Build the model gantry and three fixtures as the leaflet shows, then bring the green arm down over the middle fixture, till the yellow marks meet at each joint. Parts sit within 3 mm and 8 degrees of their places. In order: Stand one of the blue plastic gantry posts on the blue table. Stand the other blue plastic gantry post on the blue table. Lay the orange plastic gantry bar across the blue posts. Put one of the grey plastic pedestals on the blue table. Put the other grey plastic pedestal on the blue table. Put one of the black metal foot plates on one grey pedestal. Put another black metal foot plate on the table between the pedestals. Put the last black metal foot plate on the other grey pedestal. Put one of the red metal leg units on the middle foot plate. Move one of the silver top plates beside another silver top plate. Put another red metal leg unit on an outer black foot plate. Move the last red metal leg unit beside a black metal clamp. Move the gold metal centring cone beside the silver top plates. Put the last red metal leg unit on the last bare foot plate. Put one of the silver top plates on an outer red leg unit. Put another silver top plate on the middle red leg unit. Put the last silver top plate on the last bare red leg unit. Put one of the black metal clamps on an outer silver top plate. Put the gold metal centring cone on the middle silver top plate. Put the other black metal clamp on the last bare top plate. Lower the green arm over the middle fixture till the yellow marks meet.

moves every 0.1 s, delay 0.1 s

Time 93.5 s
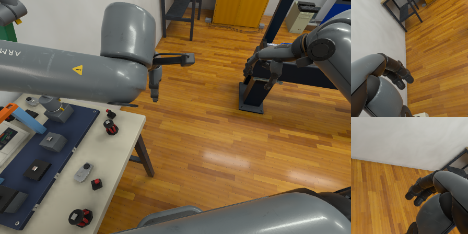C554 R570587354500600500444500583064t517506624i527587625m506587625r487540566e621573260 L487576333500600500507500400061t517492623i527414625m506414624r487460566e400517281 E489554

B500500425
B500500429
B500500433
B500500438
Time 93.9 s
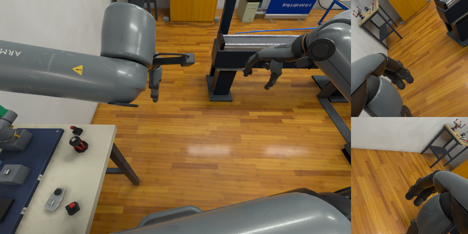C554 R570587354499600500444500583064t517506624i527587625m506587625r487540566e621573260 L487576333500600500507500400061t517492623i527414625m506414624r487460566e400517281 E489554

B500500443
R499500500 B500500449
B500500454
L499500500 B500500460
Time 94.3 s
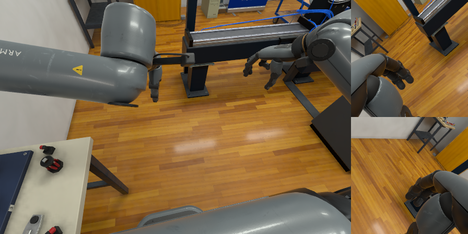C554 R570587354499600500444500583064t517506624i527587625m506587625r487540566e621573260 L486576333500600500507500400061t517492623i527414625m506414624r487460566e400517281 E489554

R499499500 B500500466
L499500499 B500500473
B500500480
R499500500 B500500486
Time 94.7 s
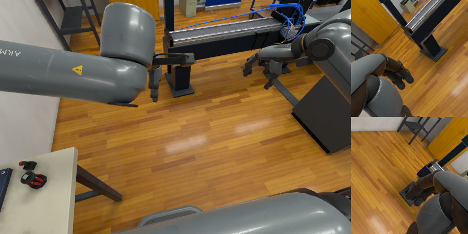C554 R570587354499600500444500583064t517506624i527587625m506587625r487540566e621573260 L486576333500600500507500400061t517492623i527414625m506414624r487460566e400517281 E489554

R499500501 L499500500 B500500493
hold
L499500500
hold
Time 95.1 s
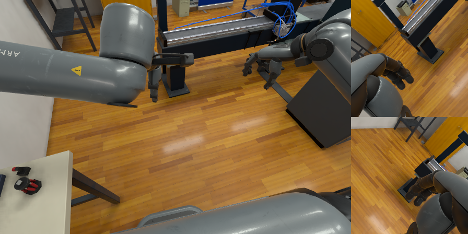C554 R570587354500600500444500583064t517506624i527587625m506587625r487540566e621573261 L486576332500600500507500400061t517492623i527414625m506414624r487460566e399517281 E489554

hold
hold
B502500500
B506500500
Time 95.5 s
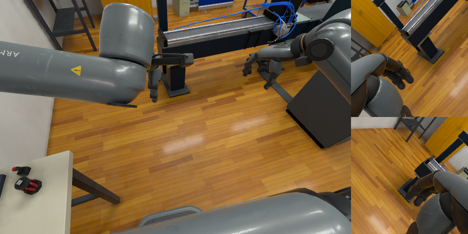C554 R570587354500600500444500583064t517506624i527587625m506587625r487540566e621573261 L486576333500600500507500400061t517492623i527414625m506414624r487460566e399517281 E489554

B512500500
B519500500
B526500499
B532500499
